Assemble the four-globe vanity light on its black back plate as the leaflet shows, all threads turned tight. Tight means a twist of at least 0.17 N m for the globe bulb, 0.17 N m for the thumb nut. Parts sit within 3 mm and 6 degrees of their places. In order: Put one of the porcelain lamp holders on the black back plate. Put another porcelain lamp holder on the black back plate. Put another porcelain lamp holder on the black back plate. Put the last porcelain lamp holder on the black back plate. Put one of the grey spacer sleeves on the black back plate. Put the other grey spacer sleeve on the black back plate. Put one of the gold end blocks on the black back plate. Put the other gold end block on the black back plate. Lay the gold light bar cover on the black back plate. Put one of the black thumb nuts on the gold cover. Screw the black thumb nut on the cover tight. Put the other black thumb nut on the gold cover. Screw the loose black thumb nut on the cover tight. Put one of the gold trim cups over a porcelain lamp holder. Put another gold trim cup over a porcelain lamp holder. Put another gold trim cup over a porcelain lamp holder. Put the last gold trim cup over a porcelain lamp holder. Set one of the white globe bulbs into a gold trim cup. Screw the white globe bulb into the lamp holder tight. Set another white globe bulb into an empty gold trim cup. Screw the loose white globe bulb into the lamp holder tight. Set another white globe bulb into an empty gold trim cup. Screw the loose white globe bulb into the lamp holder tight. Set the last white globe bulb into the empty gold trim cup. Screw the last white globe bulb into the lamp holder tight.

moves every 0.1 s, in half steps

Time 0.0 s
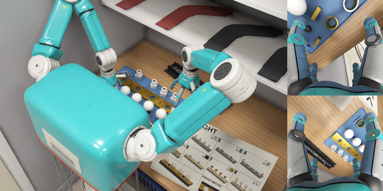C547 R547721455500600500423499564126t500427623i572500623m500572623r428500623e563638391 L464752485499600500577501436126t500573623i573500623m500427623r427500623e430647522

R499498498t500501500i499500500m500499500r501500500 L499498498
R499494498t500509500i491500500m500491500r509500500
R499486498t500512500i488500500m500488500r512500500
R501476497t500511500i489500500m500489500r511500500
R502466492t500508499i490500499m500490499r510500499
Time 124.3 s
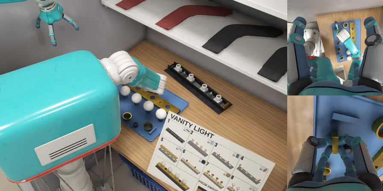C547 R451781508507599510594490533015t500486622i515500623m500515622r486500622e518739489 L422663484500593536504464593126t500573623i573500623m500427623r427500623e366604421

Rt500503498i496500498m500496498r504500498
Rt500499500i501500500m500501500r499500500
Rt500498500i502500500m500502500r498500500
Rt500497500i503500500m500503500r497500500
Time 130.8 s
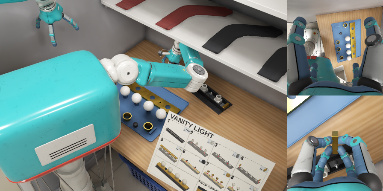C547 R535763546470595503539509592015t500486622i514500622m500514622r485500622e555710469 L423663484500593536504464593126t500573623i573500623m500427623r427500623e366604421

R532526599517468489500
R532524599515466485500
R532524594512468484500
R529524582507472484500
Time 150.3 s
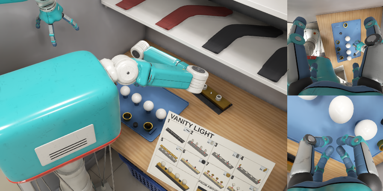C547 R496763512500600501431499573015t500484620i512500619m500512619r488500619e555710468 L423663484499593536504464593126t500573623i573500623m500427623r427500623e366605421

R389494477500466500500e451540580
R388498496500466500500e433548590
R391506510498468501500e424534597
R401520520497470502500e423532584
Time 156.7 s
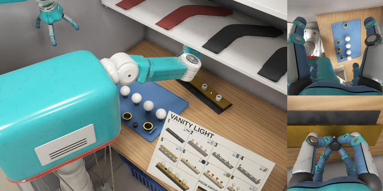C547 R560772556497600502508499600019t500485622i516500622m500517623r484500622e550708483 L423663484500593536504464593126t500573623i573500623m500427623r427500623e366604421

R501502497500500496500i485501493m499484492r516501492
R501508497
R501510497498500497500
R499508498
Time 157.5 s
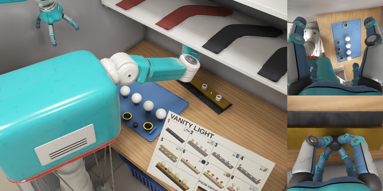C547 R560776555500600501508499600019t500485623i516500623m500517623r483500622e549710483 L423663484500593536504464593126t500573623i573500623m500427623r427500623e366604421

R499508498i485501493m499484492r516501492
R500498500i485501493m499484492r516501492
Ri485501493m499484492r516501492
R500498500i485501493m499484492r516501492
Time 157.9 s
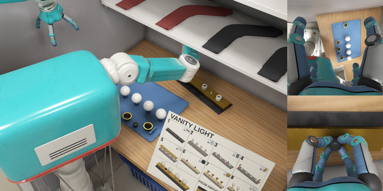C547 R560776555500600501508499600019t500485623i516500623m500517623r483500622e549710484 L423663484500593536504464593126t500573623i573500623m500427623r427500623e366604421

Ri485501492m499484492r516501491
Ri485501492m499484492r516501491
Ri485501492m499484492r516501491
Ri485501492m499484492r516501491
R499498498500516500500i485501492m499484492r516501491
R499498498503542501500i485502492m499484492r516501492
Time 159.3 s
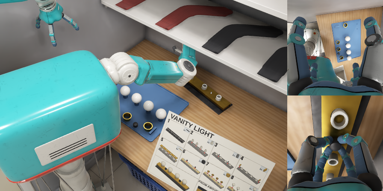C547 R560776556500600501600500494019t500485623i516500623m500517623r484500622e546716483 L422663484500593536504464593126t500573623i573500623m500427623r427500623e366604421

R500500496502606499500i485502492m499484492r515502492
R500500496502606499500i484502492m499484492r515502492
R500500496500604500500i484502492m499484492r515502493e491512500
R500500496500604500500i484502492m499484492r515502493
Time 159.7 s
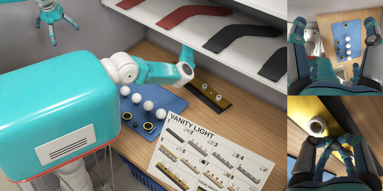C547 R560776556500600502566501425019t500484623i516500623m500517623r484500622e544719483 L423663484500593536504464593126t500573623i573500623m500427623r427500623e366604421

R499500494500604500500i484502491m499484492r515502492
R499502494500602500500t500510495i484502491m499484492r515502492
R499502494500572500500i484502491m499484492r515502492
R500500496498532501500i484502492m499485492r515502492
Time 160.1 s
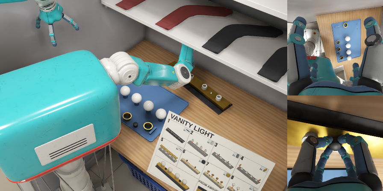C547 R560776556500600502510502401019t500484623i516500623m500517622r484500622e541723484 L422663484500593536504464593126t500573623i573500623m500427623r427500623e366604421

Ri484502492m499485492r514502492
Ri484502492m499485492r515502492
Ri484502491r515502492
Ri484502492r515502493e495508498
R497502495i484502492r515502493e481522503
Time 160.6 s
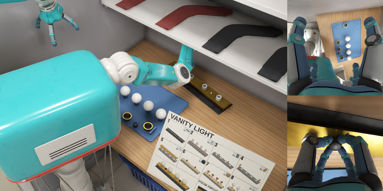C547 R560776556500600502509502400019t500484623i516500622m500516622r484500622e540723484 L423663484500593536504464593126t500573623i573500623m500427623r427500623e366604421

Ri484502492r515502493e472530507
Ri484502492r514502493e467530511
Ri484502492r514502493e467526511
R497502495i484502492m500485493r514502493
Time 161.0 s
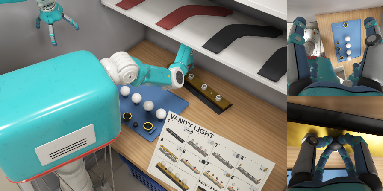C547 R560776556500600502509502400019t500484623i516500623m500516622r484500622e534729486 L423663484500593536504464593126t500573623i573500623m500427623r427500623e366604421

Ri484501492r514501493
Ri484501492r514501493
Ri484501491r514501492
Ri484501491r514501492
Rt500507497i489501495m500489495r510501495
R500500496498494501500t500502499i497500499m500497499r503500499
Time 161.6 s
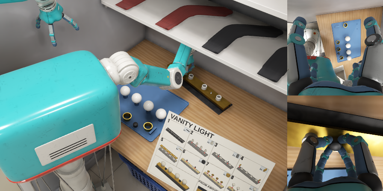C547 R560776556500600502509502400019t500484623i517500623m500517622r484500622e533729487 L423663484500593536504464593126t500573623i573500623m500427623r427500623e366604421

R501496497498480501500t500499500i501500500m500501500r499500500
R501496497498446501500t500498500i502500500m500502500r498500500
R502494499500412500500t500497500i503500500m500504500r497500500
R502492499500398500500t500495500i504500500m500505500r495500500
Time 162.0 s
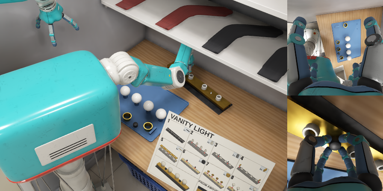C547 R560775555500600501554501416025t500481623i519500623m500519623r481500622e536728486 L423663484500593536504464593126t500573623i573500623m500427623r427500623e366604421

R502492499500398500500i504500500r495500500
R502494499500398500500r497500501
R502494499500396500500r498500501
R500496500498396501500
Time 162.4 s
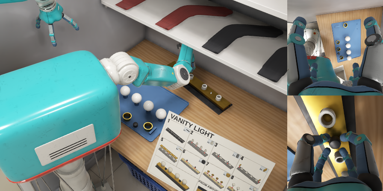C547 R560775555500600501598500478032t500477623i523500623m500522623r477500623e540724484 L423663484500593536504464593126t500573623i573500623m500427623r427500623e366604421

R503496501498398501500
R502496499498398501500
R500496500500398500500
R500498500500398500500
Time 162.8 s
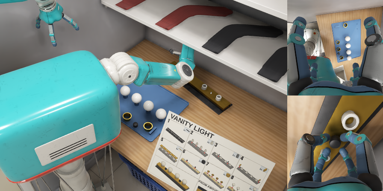C547 R560774555501600501585499552032t500477623i523500623m500523623r477500623e543720483 L423663484500593536504464593126t500573623i573500623m500427623r427500623e366604421

R500498500498398501500
R502498499498398501500
R501496502498396501500
R500496500498398501500
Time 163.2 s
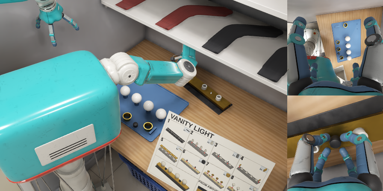C547 R560774555500600501524499597032t500477623i523500623m500523623r477500623e546716483 L423663484500593536504464593126t500573623i573500623m500427623r427500623e366604421

R500496500500398500500
R502498499500396500500
R500498500500396500500
R500498500498398501500
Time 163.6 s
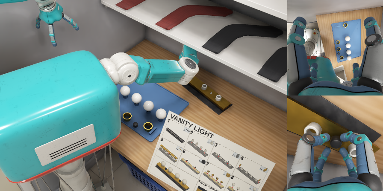C547 R560775555500600502449499586032t500477623i523500623m500523623r477500623e548713483 L423663484500593536504464593126t500573623i573500623m500427623r427500623e366604421

R500496500497396499500
R500496500499396498500
R501498497500404500500
R502500499500430500500
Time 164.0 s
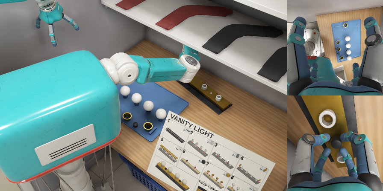C547 R560775555500600502405500531032t500477623i523500623m500523623r477500623e549710483 L423663484500593536504464593126t500573623i573500623m500427623r427500623e366604421

R500504500498458501500
R498502501500480500500
R500498500500494500500
hold
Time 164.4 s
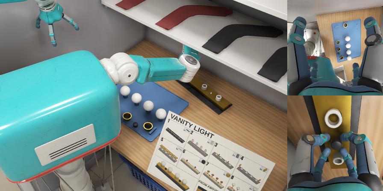C547 R560775555500600501402500518032t500477623i523500623m500523623r477500623e549710483 L422663484500593536504464593126t500573623i573500623m500427623r427500623e366604421

hold
R497500499500504500500t500505500i495500500m500496500r505500500
R495502498500510500500
R496500497500520500500t500505500r505500500
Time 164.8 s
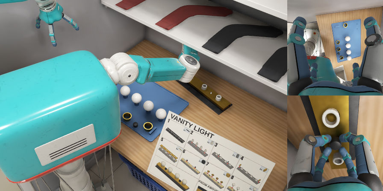C547 R560776555500600501403500523025t500481623i519500623m500520623r481500623e549710483 L422663484500593536504464593126t500573623i573500623m500427623r427500623e366604421

R499498498500536500500t500505500i495500500m500496500r505500500
R499498498502566499500t500506500i495500500m500496500r505500500
R500498500502592499500t500501500i499500500r505500500
R500498500503604501500t500503498i496500498m500498499r504500498
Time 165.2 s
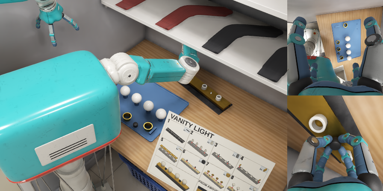C547 R560776555501600501429500570022t500483624i518500624m500518623r483500624e548712483 L423663484500593536504464593126t500573623i573500623m500427623r427500623e366604421

R500498500503608501500t500508496i490500495m500492496r510500495
R499498498501608502500t500513494i484500492m500486493r515500492
R500496500501608502500t500513493i483500491m500484492r517500491
R500496500502606499500t500512494
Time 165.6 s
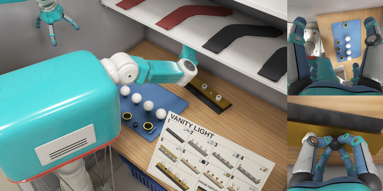C547 R560776555500600501502499600018t500485623i516500623m500516622r485500623e547715483 L423663484500593536504464593126t500573623i573500623m500427623r427500623e366604421

R500494500502606499500
R500494500502606499500
R500494500502608499500
R500494500502606499500
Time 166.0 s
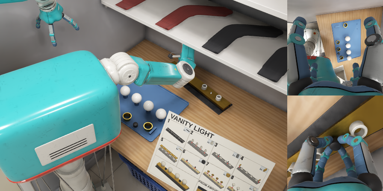C547 R560776555500600501573499568018t500485623i516500623m500516622r485500623e544719483 L423663484500593536504464593126t500573623i573500623m500427623r427500623e366604421

R500494500503606501500
R500494500503606501500
R500494500500606500500e489510504
R500494500500608500500
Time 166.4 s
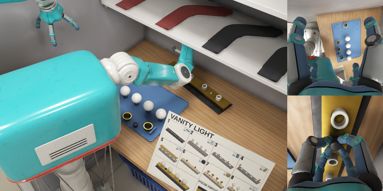C547 R560776555500600501600500495018t500485623i516500623m500516622r485500623e541722484 L423663484500593536504464593126t500573623i573500623m500427623r427500623e366604421

R500494500502608499500
R502494499501606497500
R501494497501606497500
R499494498502606499500
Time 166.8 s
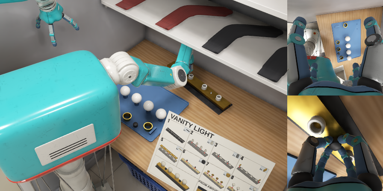C547 R560776556500600501566501425018t500485623i516500623m500516622r485500623e538726485 L423663484500593536504464593126t500573623i573500623m500427623r427500623e366604421

R499494498502606499500
R499494498500608500500
R499494498500600500500
R499494498499562498500
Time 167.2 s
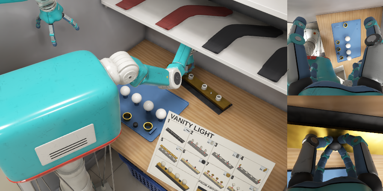C547 R560776556500600502498502400018t500485623i516500623m500516622r485500623e532730487 L423663484499593536504464593126t500573623i573500623m500427623r427500623e366604421

R499494498499522498500
hold
hold
R499492498500494500500t500509496i488500495m500489495r512500494
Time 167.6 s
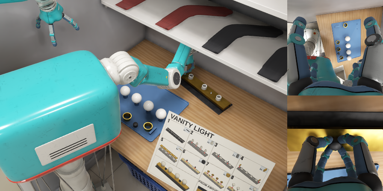C547 R560776556500600501494501400018t500485623i516500623m500516622r485500623e532730488 L423663484499593536504464593126t500573623i573500623m500427623r427500623e366604421

R499490498500484500500t500503498i496500498m500496498r504500498
R501490497500448500500t500499500i501500500m500501500r499500500e519488489
R501488497500412500500t500498500i502500500m500502500r498500500
R501488497500394500500t500497500i503500500m500503500r497500500
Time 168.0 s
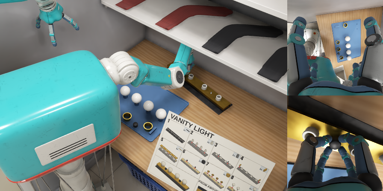C547 R560774556500600502540501408023t500482624i519500623m500518623r482500624e535728486 L423663484500593536504464593126t500573623i573500623m500427623r427500623e366604421

R501492497498394501500t500497499i503500499m500504499r497500499
R502496499498392501500m500502500
R502496499498392501500t500498500
R501496497498392501500i501500500r498500500
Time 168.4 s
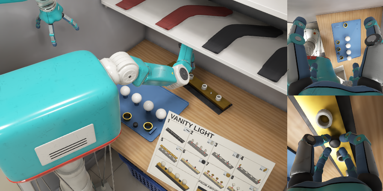C547 R560774555501600501594500467028t500479623i521500622m500521623r479500623e540724484 L423663484500593536504464593126t500573623i573500623m500427623r427500623e366604421

R499496498499394503500t500499500
R500498500501394502500m500501500
R502498499500392500500
R502498499498392501500
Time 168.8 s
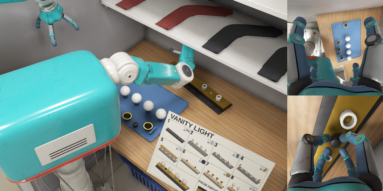C547 R560774555500600501589499546030t500478623i521500623m500521623r478500623e543720483 L423663484500593536504464593126t500573623i573500623m500427623r427500623e366604421

R500496500498392501500
R500498500500394500500
R500498500500390500500
R500498500498390501500
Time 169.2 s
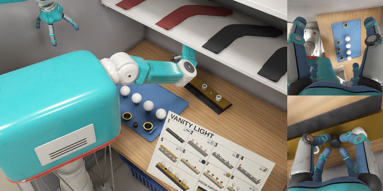C547 R560774555500600501528499596030t500478623i521500623m500522623r478500623e546716482 L423663484500593536504464593126t500573623i573500623m500427623r427500623e366604421

R502498499498392501500
R501498497500392500500
R500496500500392500500
R500496500499392498500
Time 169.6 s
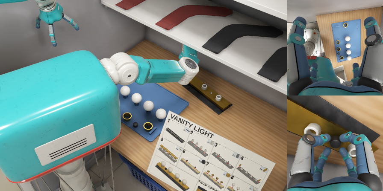C547 R560774555500600501450499586030t500478623i521500623m500522623r478500623e548713482 L423663484500593536504464593126t500573623i573500623m500427623r427500623e366604421

R500498500499392498500
R499498498498392501500
R500498500498398501500
R500502500500422500500
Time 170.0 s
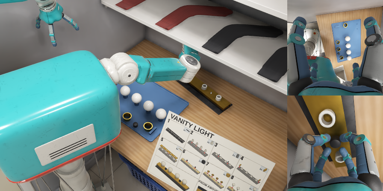C547 R560774555500600501404500527030t500478623i521500623m500522623r478500623e549710483 L423663484500593536504464593126t500573623i573500623m500427623r427500623e366604421

R501506497500454500500
R499502498500478500500
hold
R500498500
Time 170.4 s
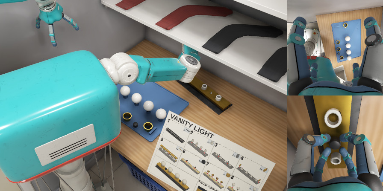C547 R560775555500600501401500513030t500478623i521500623m500522623r478500623e549710483 L422663484500593536504464593126t500573623i573500623m500427623r427500623e366604421

R502498499
hold
R502500499
R500502500
R500502500
hold
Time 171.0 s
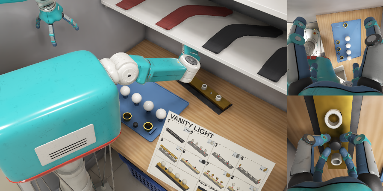C547 R560776555500600501401500513030t500478623i521500623m500522623r478500623e549710483 L423663484500593536504464593126t500573623i573500623m500427623r427500623e366604421

hold
hold
R500498500500516500500t500505500i496500500m500496500r504500500
R498498501500538500500
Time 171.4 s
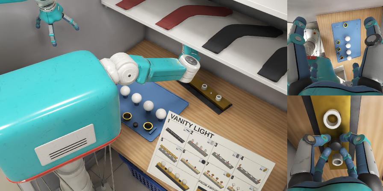C547 R560776555500600501402500522027t500480623i520500623m500521623r480500623e549710483 L423663484500593536504464593126t500573623i573500623m500427623r427500623e366604421

R497498499500568500500t500505500m500496500r504500500
R499496498502594499500t500505500i496500500m500495500r505500500
R500496500502604499500t500499500i496500500
R502496499503608501500t500502500i499500500m500499500r501500500
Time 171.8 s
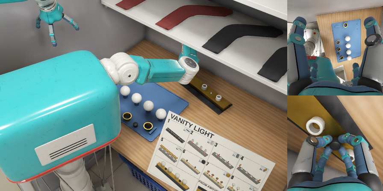C547 R560776555500600501439499579022t500482624i518500624m500517624r483500624e548712483 L423663484500593536504464593126t500573623i573500623m500427623r427500623e366604421

R500498500503610501500t500506497i494500497m500493497r507500497
R502498499500610500500t500511494i488500493m500488493r512500493
R502496499500610500500t500513493i484500491m500483491r516500491
R500494500502608499500t500511494
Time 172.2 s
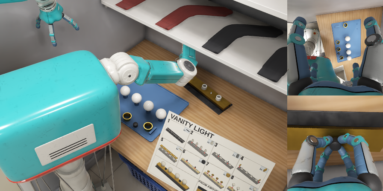C547 R560776555500600501516499599018t500485623i516500622m500516623r484500622e546716483 L423663484500593536504464593126t500573623i573500623m500427623r427500623e366604421

R500494500502610499500m500485492r514500493
R500494500503610501500
R502494499503608501500
R502492499502608499500e492510502
